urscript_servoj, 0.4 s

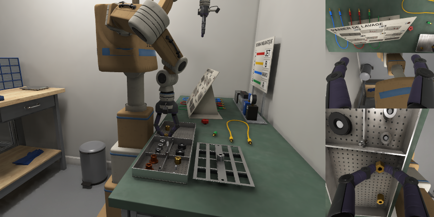R joints 78 55 -121 123 -57 -27 -30, 233 -334 906, 0 0 -100, -100 -3 0, 13, tips 0 -15 145, 0 15 146. L joints 153 4 -131 82 -73 66 -116, 374 166 1357, 0 0 -100, 0 -100 0, 126, tips 0 75 146, 0 -74 147. Torso joints 655. Base. Camera 340 -1101 1218, -15 96 -25, 99 16 1
servoj([1.3544, 0.9652, -2.1048, 2.1403, -0.9996, -0.4744, -0.5321]) # right
rq_move(229) # right
set_thumb([0.000, -0.015, 0.145]) # right
set_index([0.000, 0.015, 0.146]) # right
servoj([2.6696, 0.0750, -2.2797, 1.4297, -1.2729, 1.1501, -2.0287]) # left
rq_move(0) # left
set_thumb([0.000, 0.075, 0.146]) # left
set_index([0.000, -0.074, 0.147]) # left
set_torso([0.655])
set_base([0.000, 0.000, 0.0000])

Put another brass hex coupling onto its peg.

servoj([1.5180, 1.1162, -2.0626, 2.2455, -1.1425, -0.3493, -0.5345]) # right
rq_move(255) # right
set_thumb([0.000, -0.002, 0.140]) # right
set_index([0.000, -0.004, 0.138]) # right
servoj([2.6701, 0.0749, -2.2784, 1.4304, -1.2733, 1.1498, -2.0275]) # left
